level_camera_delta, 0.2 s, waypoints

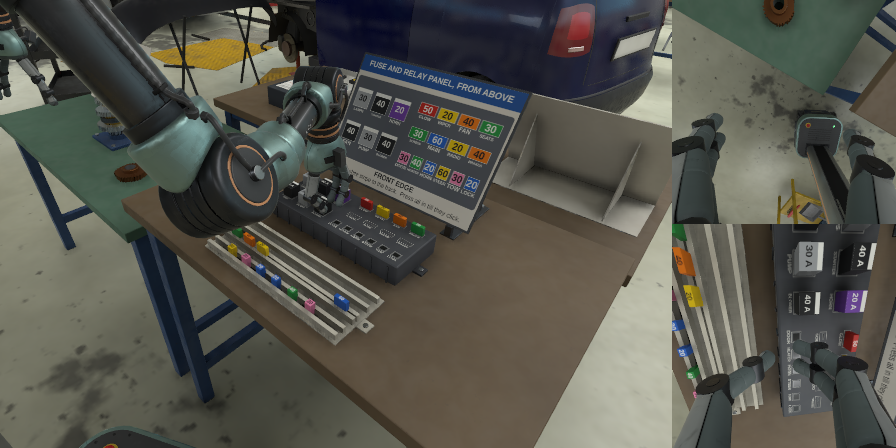R -9 466 713, 7 99 8, 66 -10 74, 19, tips 0 -18 145, 12 18 147, -12 17 147. L -728 358 995, 0 100 0, 96 0 -29, 126, tips 0 75 145, 12 -74 147, -12 -74 147. Base. Camera 1442, 1 59 81, 100 -1 0

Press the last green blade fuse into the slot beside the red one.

R450500500500499500501t500499500i500499500m500499500 L499500500500500500500 B500500500
